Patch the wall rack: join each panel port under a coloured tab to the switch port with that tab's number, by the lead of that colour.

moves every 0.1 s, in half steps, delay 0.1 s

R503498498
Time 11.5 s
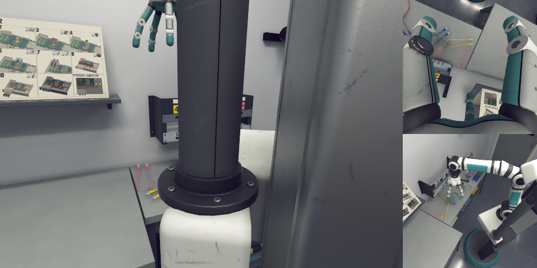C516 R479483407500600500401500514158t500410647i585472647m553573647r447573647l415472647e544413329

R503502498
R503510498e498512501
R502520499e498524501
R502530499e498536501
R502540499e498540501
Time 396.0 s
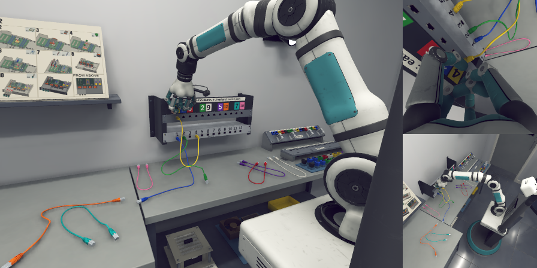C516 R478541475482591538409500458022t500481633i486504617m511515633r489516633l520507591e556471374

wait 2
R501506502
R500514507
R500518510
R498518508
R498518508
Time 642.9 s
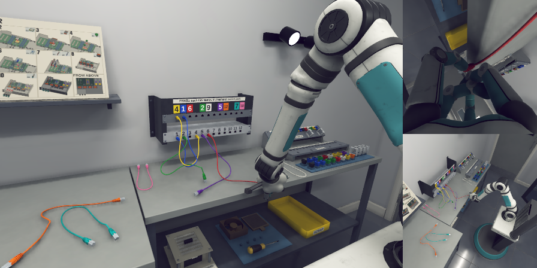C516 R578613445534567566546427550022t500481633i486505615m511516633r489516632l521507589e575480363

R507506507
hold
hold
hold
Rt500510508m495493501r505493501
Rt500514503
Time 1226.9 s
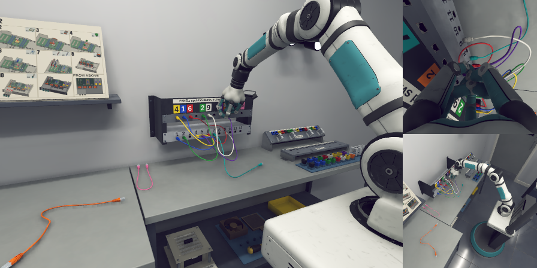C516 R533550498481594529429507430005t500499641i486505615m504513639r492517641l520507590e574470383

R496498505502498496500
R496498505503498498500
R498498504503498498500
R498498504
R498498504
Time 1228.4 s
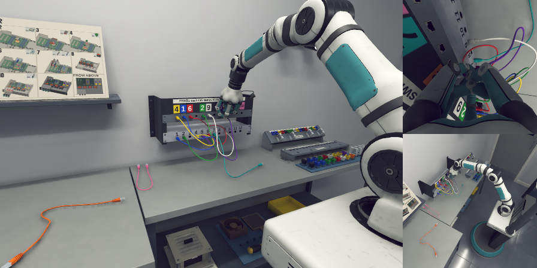C516 R532550501483593531430511430005t500500641i486505615m504513639r492517641l520507590e572472386

R507500500
R504500499500504500500
R502500499500506500500
R500498500500506500500
R498498501500506500500
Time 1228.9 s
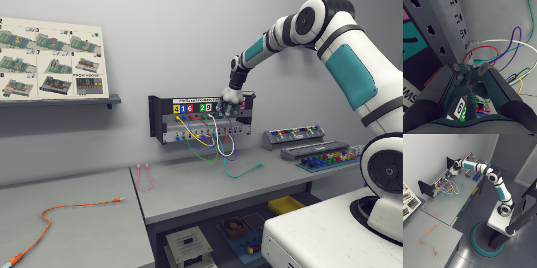C516 R532551501484593532428511431005t500501641i486505615m504513639r493517640l520507590e573472386

R497498499500506500500
R499498498500508500500
R499498498500508500500t500516487
R499498498500508500500
R499498498500508500500m496489492
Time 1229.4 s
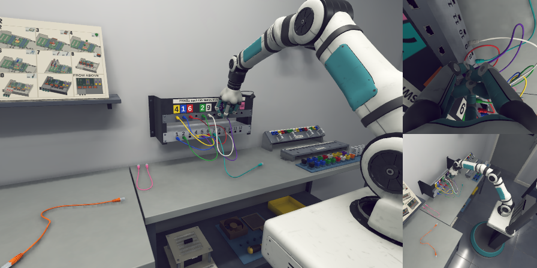C516 R532551501486593532424511436004t500500641i486505615m505512639r493516640l520507590e572472386

R498498497500508500500
R498498497500508500500
R499498498500508500500
R499498498500508500500
R499498498500508500500
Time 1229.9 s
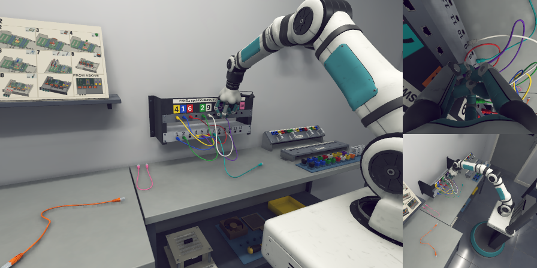C516 R531551501488594533420511442005t500501641i486505615m505513639r493516640l520507590e571472385

R499498498
hold
hold
hold
hold
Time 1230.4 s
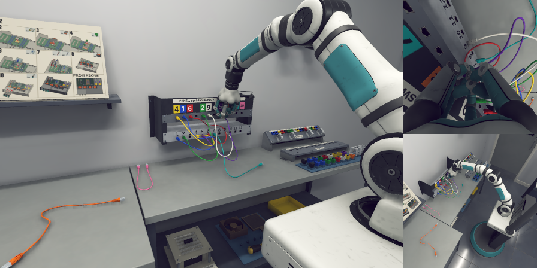C516 R531551501490594534418511444006t500501641i486505615m505513640r493516640l520507590e570472385

R499498498501504502500
R496496498501506502500
R494496499500508500500
R494496499500508500500
R496494501503506501500
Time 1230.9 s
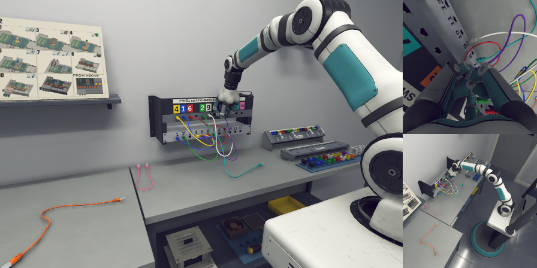C516 R530551501491594534415511449005t500500641i486505615m505513639r493516640l520507590e570472385

R496494501504504502500
R496492501505502504500
R496490501505500504500
R496490501507498503500
R497490502507500503500
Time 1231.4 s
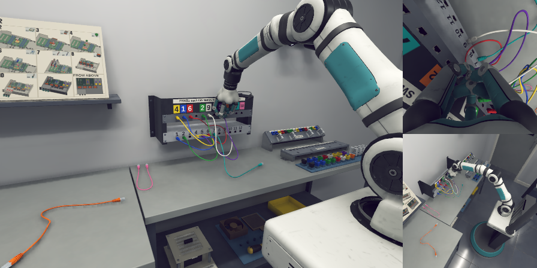C516 R529550500491593537414511451005t500501641i486505615m505513639r493516640l520507590e570471384

R497488502507500503500t500513489
R498488504508500504500m497490494
R498488504509498503500t500514488
R498490504509500503500m497491494r504488492
R498490504
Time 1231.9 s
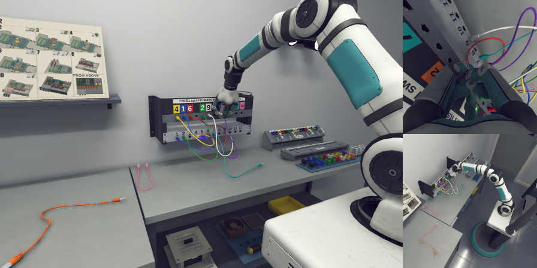C516 R529549500489590541414512451004t500499642i486505615m505512639r493514640l520507590e570469382

hold
hold
R497488507504498502500
R497488509505498504500
R497488509
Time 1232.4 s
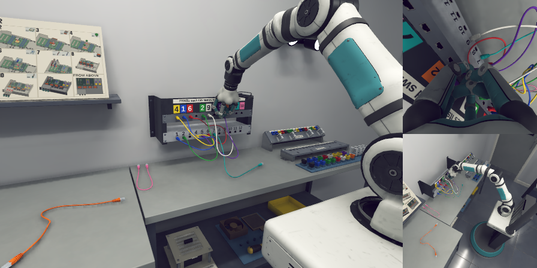C516 R529549501488590543413512451004t500499643i486505615m505512639r493514639l520507590e571469381

R497490509504500502500
R495490511507500503500
R493490512
R492490513507500503500
R492492513507500503500
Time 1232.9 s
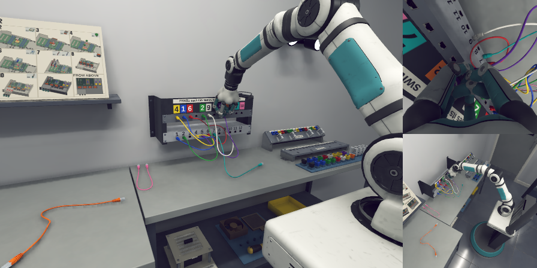C516 R529549502487589544413512452001t500499642i486505615m506513639r493508636l520507590e571469381

R492494513507498503500t500514489m494490493
R490492514
Rm494491494
R491494511504500502500t500514489
hold
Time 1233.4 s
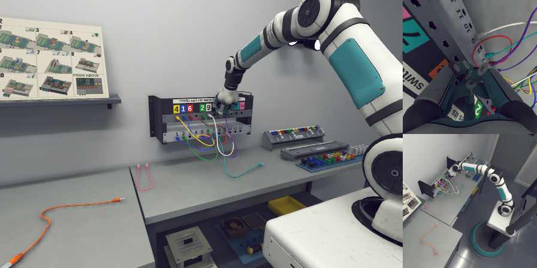C516 R528548503487588546413512452002t500498643i486505615m508513639r493508636l520507590e571469382

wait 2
R493496507
R495496503
R500496500503500501500
R502498496500500500500
R504498492
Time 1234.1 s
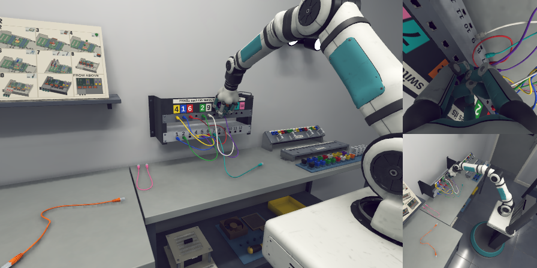C516 R528548503487587547413512453001t500499643i486505615m508513639r493508636l520507590e571468381

R506498491500500500500
R506498491
hold
hold
hold
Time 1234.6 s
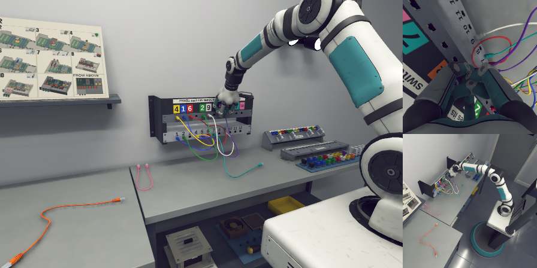C516 R529548502487587547413512453001t500500642i486505615m505513639r493508636l520507590e571468380

hold
Rt500484507m504505499r503498501
Rt500489504m506504500
Rt500489504m508506505r503498502
Rt500488503m501497502r500501503
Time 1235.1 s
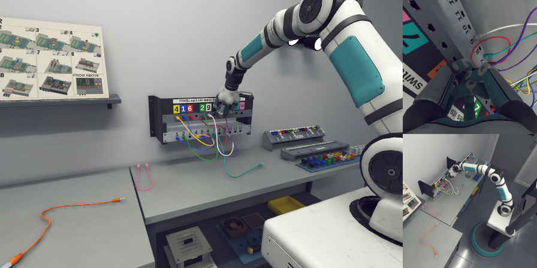C516 R529548502487587547413512453007t500491646i486505615m507515638r494507637l520507590e571467380

Rt500488502m497494500r499502503
Rt500488502m497494500r498503504
Rt500489501m497495500
Rt500494500m498497501r497505505
Rt500498499m499498501r496507505
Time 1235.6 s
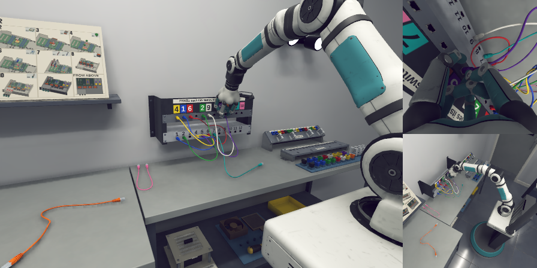C516 R529548501487588547413512453017t500475649i486505615m510514643r495506639l520507590e571467379

Rt500501498m500500502r495509506
Rt500502498m500500502r494511506
Rt500503498r493511507
Rt500503498r493508506
Rt500503498r497501503
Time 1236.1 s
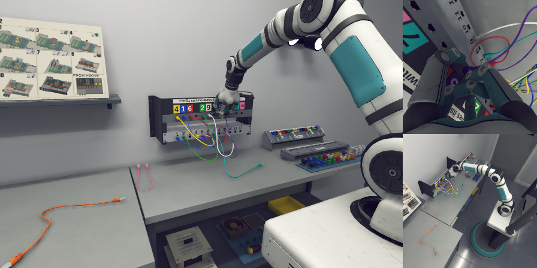C516 R529548501487588547413512453023t500474647i486505615m510514646r492513644l520507590e571467380

R503498501t500503498r499498502
R505490497499500498500t500503498r502496500
R506482491t500503498r504493498
R508476487496500498500t500502498r505491496
R510474479t500502498m500499500r502497498
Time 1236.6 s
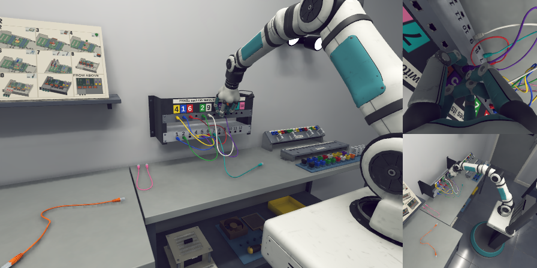C516 R529547501488588546413513453023t500478644i486505615m510515646r489516648l520507590e572467379

R508472466494500499500t500502498r500501500
R507472449493502500500t500502498
R507474435491504501500t500502497
R506478423489504502500t500502497
R505478419489504502500r499501500
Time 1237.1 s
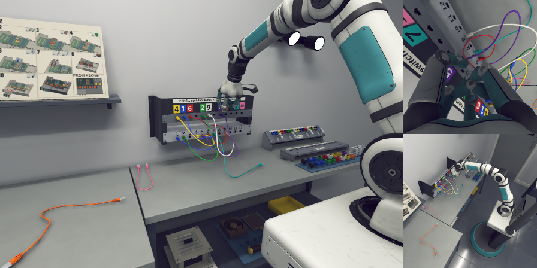C516 R531540492489590542412511453017t500482640i486505615m510514646r491512647l520507590e574461371

R504478420488504503500t500501499
R505480422488504503500
R507480421488504503500
R507480421488504503500t500500501
R506480426489504502500
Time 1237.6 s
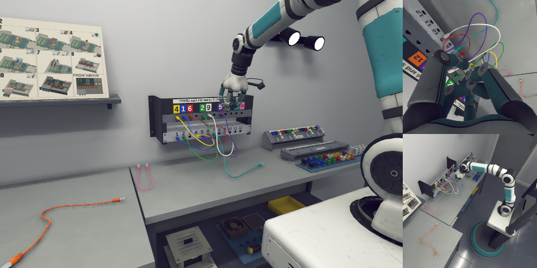C516 R532535471488594533410504456016t500484638i486505615m510514646r490513647l520507590e578454356

R503486454t500499501
R503494483t500499501
Rt500499502
R503500501498500501500t500499502
Rt500498502
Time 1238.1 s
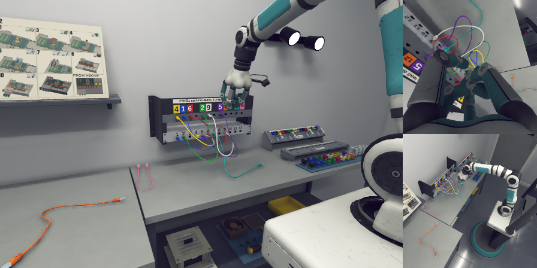C516 R532532458487595528409501458017t500483640i486505615m510514646r490513647l520507590e581451349

Rt500499501
R498500497t500501498
R468520481498500501500t500501498
R432542464494498502500
R413554453494498502500t500501498
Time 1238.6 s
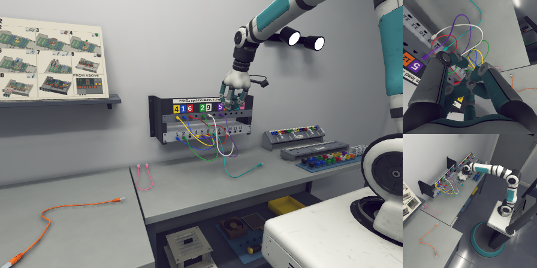C516 R530534457487595527409500458018t500482640i486505615m510514646r490513647l520507590e580452350

R413554453494500502500t500501498
R416552451493500504500t500502498
R417554452493498504500t500502497
R415554453493498504500t500501498
R414554455493500504500
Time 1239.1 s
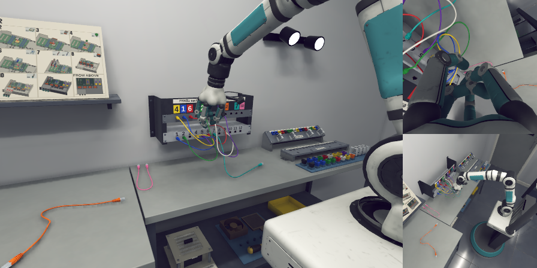C516 R508547446485596522410496457017t500484638i486505615m510514646r490513647l520507590e572454353

R415552456493500504500
R417554460494500502500
R417558474496500501500
R420562489497500499500
R424562506498500497500
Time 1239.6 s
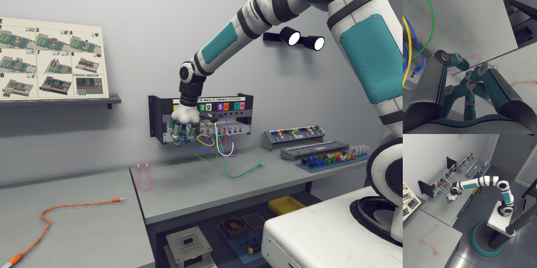C516 R482564434484597516410492457016t500485636i486505615m510514646r490513647l520507590e559460359

R427562518499500496500
R429564524501500494500t500500501
R429564524501500494500
R430562525501500494500
R434562523501500494500t500500501
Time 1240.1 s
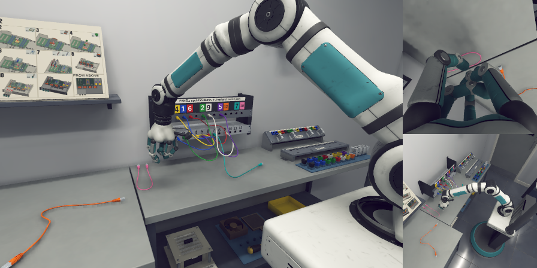C516 R464581437489598515410496458016t500485636i486505615m510514646r490513647l520507590e540477370

R450560522t500499501
R465558519502500499500t500499501
R479552519t500499501
R488550518t500499501
R496542515t500499502
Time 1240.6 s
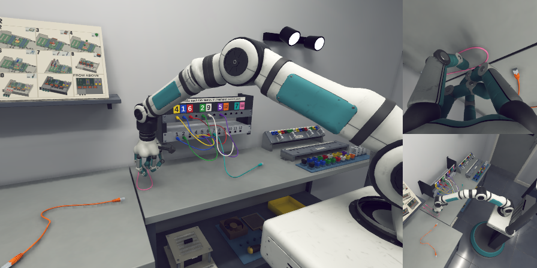C516 R449599444493599515409500458017t500484638i486505615m510514646r490513647l520507590e528497376

R498534511
R499522506t500499502
R499518503t500499502
R501514502t500498502
R503512501t500498502
